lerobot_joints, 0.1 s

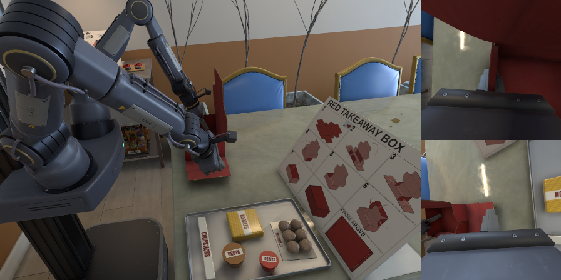R joints 26 35 21 112 -7 11 -3, 514 -178 110, 42 40 -81, 0 -90 -45, 0. L joints -6 46 -19 111 -125 3 115, 514 240 22, 40 -1 -92, -1 -100 0, 9. Torso joints 495. Base. Camera 421 -770 571, 9 85 -52, 99 -14 -5
{"right_j1.pos": 26.0, "right_j2.pos": 34.6, "right_j3.pos": 20.9, "right_j4.pos": 112.0, "right_j5.pos": -7.3, "right_j6.pos": 11.2, "right_j7.pos": -2.5, "right_grip.pos": 0, "left_j1.pos": -6.1, "left_j2.pos": 46.3, "left_j3.pos": -19.3, "left_j4.pos": 110.8, "left_j5.pos": -124.8, "left_j6.pos": 2.7, "left_j7.pos": 115.0, "left_grip.pos": 9, "t1.pos": 495.3, "forward.pos": 0.0, "left.pos": 0.0, "turn_left.pos": 0.0}

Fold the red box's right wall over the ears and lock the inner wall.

{"right_j1.pos": 27.4, "right_j2.pos": 37.5, "right_j3.pos": 21.1, "right_j4.pos": 112.3, "right_j5.pos": -7.9, "right_j6.pos": 8.4, "right_j7.pos": -3.8, "right_grip.pos": 0, "left_j1.pos": -3.0, "left_j2.pos": 46.1, "left_j3.pos": -15.2, "left_j4.pos": 111.0, "left_j5.pos": -125.9, "left_j6.pos": 5.6, "left_j7.pos": 115.0, "left_grip.pos": 7, "t1.pos": 494.8, "forward.pos": 0.0, "left.pos": 0.0, "turn_left.pos": 0.0}
